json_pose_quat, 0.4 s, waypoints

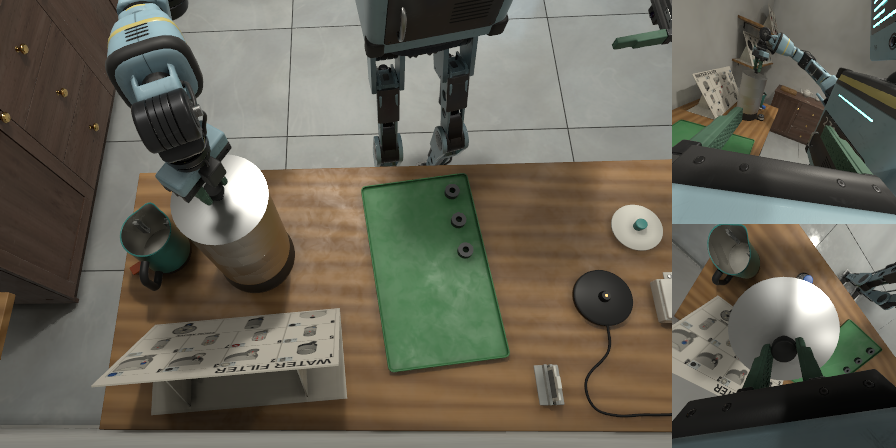R 460 -517 378, -1 0 -100, -74 67 0, 32. L 323 182 469, -7 -99 -9, -99 6 12, 110. Base. Camera 869 -331 1148, -37 1 -93, 18 98 -6
{"right": {"position": [0.460, -0.517, 0.378], "rotation": [0.002, 0.403, -0.915, -0.001], "gripper": 0.032}, "left": {"position": [0.323, 0.182, 0.469], "rotation": [0.521, 0.536, -0.508, 0.428], "gripper": 0.110}, "base": [0.000, 0.000, 0.000]}

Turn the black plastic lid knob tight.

{"right": {"position": [0.459, -0.516, 0.376], "rotation": [0.002, 0.229, -0.973, -0.001], "gripper": 0.000}, "left": {"position": [0.324, 0.181, 0.469]}}
